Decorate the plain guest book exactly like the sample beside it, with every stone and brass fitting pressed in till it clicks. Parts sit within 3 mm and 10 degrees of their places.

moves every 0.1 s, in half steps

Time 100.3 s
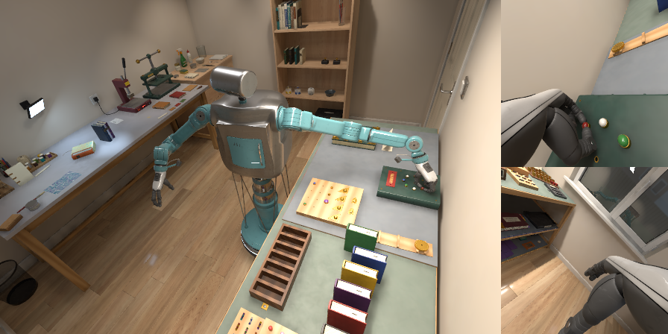C539 R352722479500600500463500407096t515488623i521606624m504606625e346701568 L661742462501600496459504591003t518467606i518442608m506456568e591689522

Lt500502500i500498500
L500496500t500502500i500497500
L500490500t500503500i500497500
L500480500t500508501i499491500m500500503
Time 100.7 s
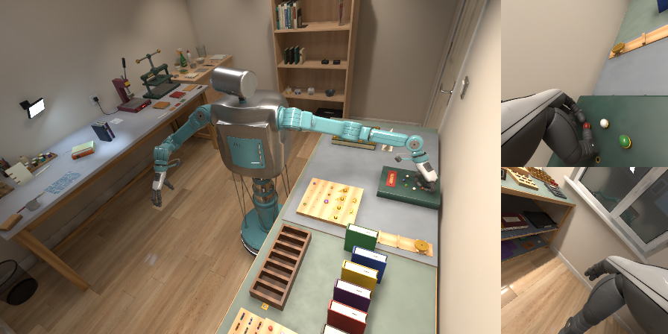C539 R352722479500600500463500407096t515488623i521606624m504606625e346701568 L661741462501600496459504591008t518470606i518439608m506456568e591688522

L496472499t500506501m500500504e504486518
L475468500502508500500t499503500m500500505
L451468499502518500500
L419472496500528500500m500500502
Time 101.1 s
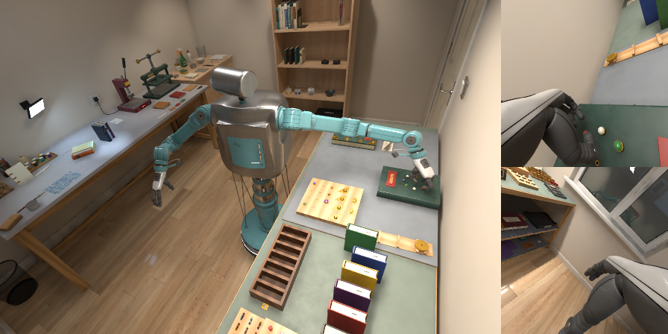C539 R352722479500600500463500407096t515488623i521606624m504606625e346701568 L654734462502600497467503594016t517475607i517431608m506456573e591687529

L394480495498536500500
L380490495498542502500m500500501
L378498495500544502500
L378502495500544502500e473532533
